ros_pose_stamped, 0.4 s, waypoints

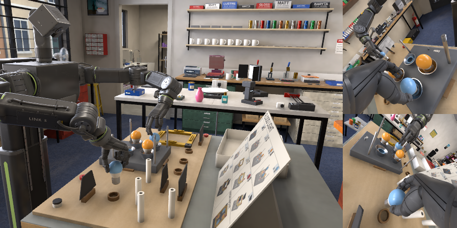R 517 -290 105, 0 0 -100, 51 86 0, 38, tips 12 14 105, 20 64 106, 5 65 105, -8 36 47, -18 35 43. L 552 9 132, 0 0 -100, 35 94 0, 51, tips 15 -7 105, 20 -71 105, 5 -71 105, -8 -34 54, -18 -33 48. Base. Camera 859 -964 476, -23 94 -26, 97 25 3
right_pose: {position: {x: 0.5165, y: -0.2897, z: 0.1051}, orientation: {x: 0.264, y: 0.965, z: -0.001, w: 0.001}}
right_gripper: {position: 0.0379}
right_thumb: {thumb_x: 0.0125, thumb_y: 0.0140, thumb_z: 0.1047}
right_index: {index_x: 0.0196, index_y: 0.0641, index_z: 0.1057}
right_middle: {middle_x: 0.0054, middle_y: 0.0650, middle_z: 0.1053}
right_ring: {ring_x: -0.0081, ring_y: 0.0357, ring_z: 0.0470}
right_little: {little_x: -0.0183, little_y: 0.0354, little_z: 0.0429}
left_pose: {position: {x: 0.5518, y: 0.0089, z: 0.1316}, orientation: {x: 0.178, y: 0.984, z: 0.000, w: 0.001}}
left_gripper: {position: 0.0512}
left_thumb: {thumb_x: 0.0150, thumb_y: -0.0071, thumb_z: 0.1047}
left_index: {index_x: 0.0202, index_y: -0.0709, index_z: 0.1055}
left_middle: {middle_x: 0.0053, middle_y: -0.0708, middle_z: 0.1052}
left_ring: {ring_x: -0.0082, ring_y: -0.0339, ring_z: 0.0544}
left_little: {little_x: -0.0181, little_y: -0.0331, little_z: 0.0477}
base: {forward: 0.0000, left: 0.0000, turn_left: 0.000}

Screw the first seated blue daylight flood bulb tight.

right_pose: {position: {x: 0.4925, y: -0.1859, z: 0.1314}, orientation: {x: -0.003, y: 1.000, z: 0.000, w: -0.002}}
right_gripper: {position: 0.0229}
right_thumb: {thumb_x: 0.0138, thumb_y: 0.0302, thumb_z: 0.1016}
right_index: {index_x: 0.0185, index_y: 0.0551, index_z: 0.1044}
right_middle: {middle_x: 0.0052, middle_y: 0.0578, middle_z: 0.1041}
right_ring: {ring_x: -0.0082, ring_y: 0.0350, ring_z: 0.0476}
right_little: {little_x: -0.0181, little_y: 0.0355, little_z: 0.0430}
left_pose: {position: {x: 0.5392, y: 0.0673, z: 0.1443}, orientation: {x: -0.041, y: 0.999, z: 0.000, w: 0.002}}
left_gripper: {position: 0.0495}
left_thumb: {thumb_x: 0.0125, thumb_y: -0.0079, thumb_z: 0.1046}
left_index: {index_x: 0.0202, index_y: -0.0703, index_z: 0.1053}
left_middle: {middle_x: 0.0054, middle_y: -0.0702, middle_z: 0.1052}
left_ring: {ring_x: -0.0084, ring_y: -0.0340, ring_z: 0.0548}
left_little: {little_x: -0.0174, little_y: -0.0326, little_z: 0.0491}
base: {forward: -0.0003, left: 0.0001, turn_left: 0.000}
